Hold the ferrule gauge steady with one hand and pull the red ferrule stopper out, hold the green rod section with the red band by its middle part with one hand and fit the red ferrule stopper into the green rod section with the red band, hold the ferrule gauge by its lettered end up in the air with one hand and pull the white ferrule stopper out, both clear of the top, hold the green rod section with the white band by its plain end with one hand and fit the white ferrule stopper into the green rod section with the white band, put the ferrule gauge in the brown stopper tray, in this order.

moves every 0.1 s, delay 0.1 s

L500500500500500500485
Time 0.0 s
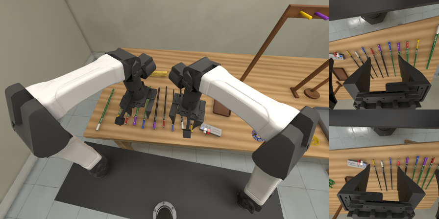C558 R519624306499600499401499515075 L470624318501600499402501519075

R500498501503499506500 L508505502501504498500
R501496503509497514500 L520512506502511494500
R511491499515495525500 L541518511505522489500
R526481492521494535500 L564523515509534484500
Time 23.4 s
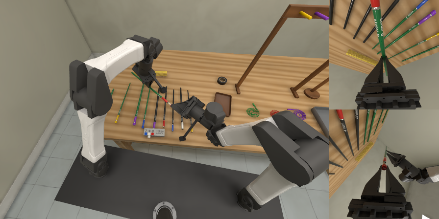C558 R506633338432511573451420466013 L476634368476594526428501430008

L509499496500502500500
L510499496500502500500
hold
hold
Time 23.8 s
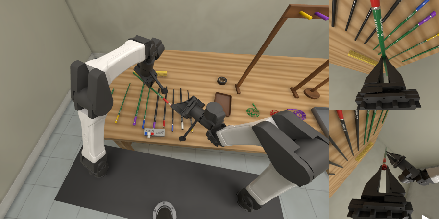C558 R506633338432511573451420466013 L478634368476593526427501431008

R495493505506499499500 L509499492498502498500
R492488510512498498500 L512500486495502496500
R489483516518498497500 L518500477491504494500
R486478521524498495500 L525500467487505491500
R485474525528500493500 L533500457483507488500
R486468526531502491500 L541500448479508486500
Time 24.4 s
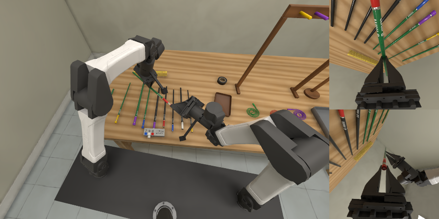C558 R505633339431508572448425459013 L477634368475593526427500431008

R487462523532502489500 L544500446479509485500
R489458519531503489500 L543500448
R489457517529503491500 L543500449480508485500
R490457515525503494500
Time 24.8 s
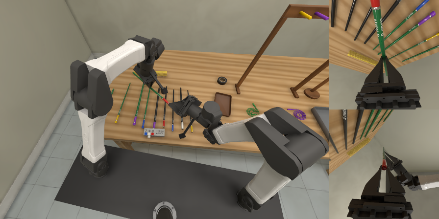C558 R503633341430505572442437448013 L478634366476594525427499432008

R490456514521502498500
R490457512517502501500 L540500452481507486500
R492465510512502502500 L530499466487505489500
R495475507508501501500 L517499482493503493500
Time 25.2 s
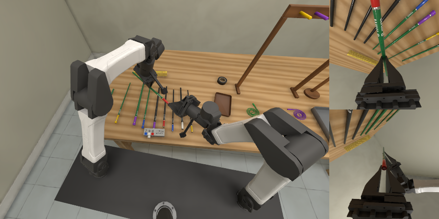C558 R503633341430505572438447443013 L477634366476594525427499432008

R497485504504501500500 L503497499500500498500
R499493502502501498500 L492495512505498502500
R500495501501501498500 L489494514506497503500
L489494513
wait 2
R500495501501500499523 L496496505503499501500
R500496501501500500500 L500498500501500500500
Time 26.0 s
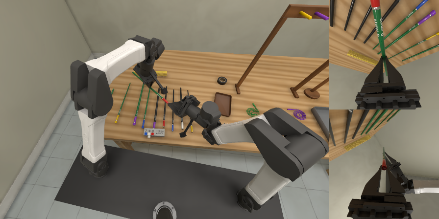C558 R503633341430505572437448443013 L476633368475593526428500431008

L501498499500500500500
R500496501
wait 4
L499501507500503499500
L497504515501507498500
L490504522504515497500
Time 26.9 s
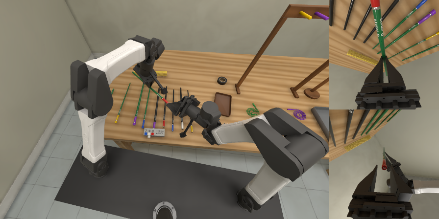C558 R503633341430505572437447443036 L476633368474593527428500431008

L483507528507523496500
L472518525508535497500
R499496500 L463528514507546498500
L458530504507553499500
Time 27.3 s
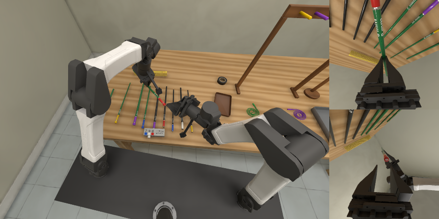C558 R503633341430505572437447443036 L470640372479593530418500443008

L457531499508556499500
L458533499508553499500
L460537499507548499500
L466544501504538498500
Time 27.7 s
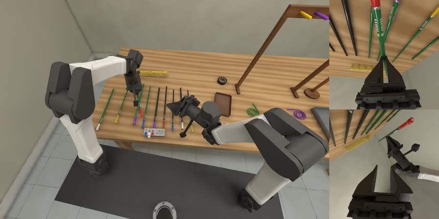C558 R503633341430505572437447443036 L455652366493594533402499481008

L472550502501527498500
L482547505500517498500
L491544508500509499500
L498538507499504499500
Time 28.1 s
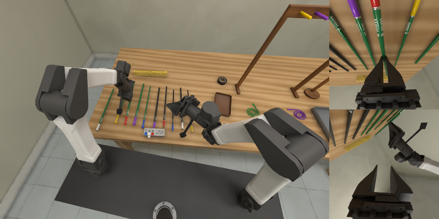C558 R503633341430505572437447443036 L446664365501594533400499504008

L500526506499502499500
L501514506
hold
hold
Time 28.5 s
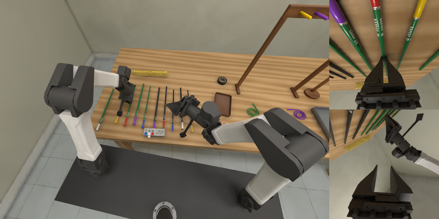C558 R503633341430505572437447443036 L446671366501595532400499505008

hold
L500506503500501499516
hold
hold
hold
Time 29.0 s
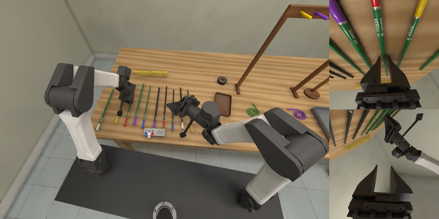C558 R503633341430505572437447443036 L446671366501595532400499505024

hold
hold
R506492495503496501500 L500494493498501500500
R516490489505493501500 L499481484497502500500
R535491486506490501500 L500469475495506501500
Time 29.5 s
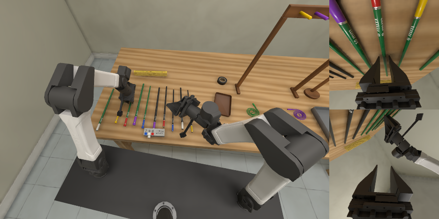C558 R503633341430505571437447443036 L446671366501595532400499506024

R556494486 L503459468495512501500
R569494492506494501500 L511458463495522502500
R568494497506497500500 L522468458493533503536
R552494499505499500500 L533483449490542505500
